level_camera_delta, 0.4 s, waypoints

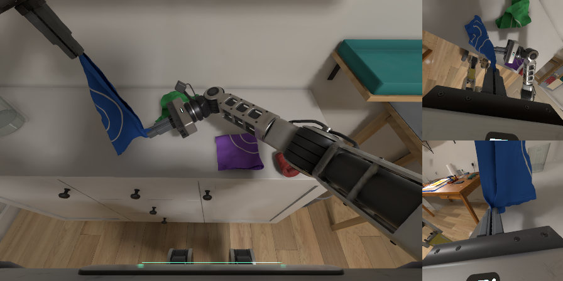R -172 392 310, -89 22 -40, -41 0 91, 2. L -246 155 312, 30 95 0, 90 -28 33, 2. Base. Head 0 54. Camera 1286, 0 81 58, 100 0 0

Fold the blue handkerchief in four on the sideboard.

R530473492504510487498 L495504494489475493499
